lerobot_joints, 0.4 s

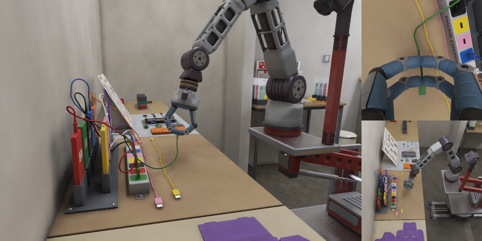R joints -18 24 116 12 22 24, 833 193 89, 27 17 -95, 93 -31 21, 0, tips 19 -5 131, 18 5 131, -18 7 130, -18 -8 130. Torso joints 336. Base. Camera 1008 977 310, -23 -95 -21, -97 23 0
{"j1.pos": -18.0, "j2.pos": 23.8, "j3.pos": 115.9, "j4.pos": 12.2, "j5.pos": 22.4, "j6.pos": 24.3, "grip.pos": 0, "thumb_x.pos": 18.7, "thumb_y.pos": -5.5, "thumb_z.pos": 131.5, "index_x.pos": 18.4, "index_y.pos": 4.5, "index_z.pos": 131.3, "middle_x.pos": -18.4, "middle_y.pos": 7.3, "middle_z.pos": 130.1, "ring_x.pos": -18.4, "ring_y.pos": -7.5, "ring_z.pos": 130.3, "t1.pos": 335.8, "forward.pos": 0.0, "left.pos": 0.0, "turn_left.pos": 0.0}

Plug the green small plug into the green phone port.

{"j1.pos": -22.8, "j2.pos": 16.8, "j3.pos": 121.4, "j4.pos": 20.4, "j5.pos": -3.9, "j6.pos": 36.7, "grip.pos": 0, "thumb_x.pos": 18.7, "thumb_y.pos": 5.4, "thumb_z.pos": 123.6, "index_x.pos": 18.4, "index_y.pos": -12.3, "index_z.pos": 120.4, "middle_x.pos": -18.4, "middle_y.pos": -6.7, "middle_z.pos": 121.1, "ring_x.pos": -18.4, "ring_y.pos": 6.5, "ring_z.pos": 121.3, "t1.pos": 335.8, "forward.pos": 0.0, "left.pos": 0.0, "turn_left.pos": 0.0}
